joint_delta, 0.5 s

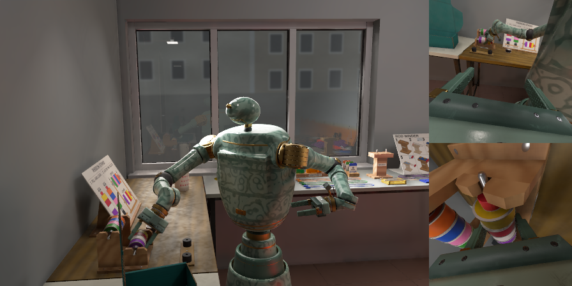R joints 69 21 -70 86 43 -87 33, 672 -105 877, 74 -5 -67, -55 54 -64, 59. L joints -66 5 50 136 164 -93 103, 148 285 943, 62 -77 -15, -78 -63 -4, 110. Torso joints 275. Base. Camera 1376 880 1419, -75 -64 -14, -65 76 -2

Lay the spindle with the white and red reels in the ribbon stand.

R496501497496493509498492 L500500500501499501500500 B500500500
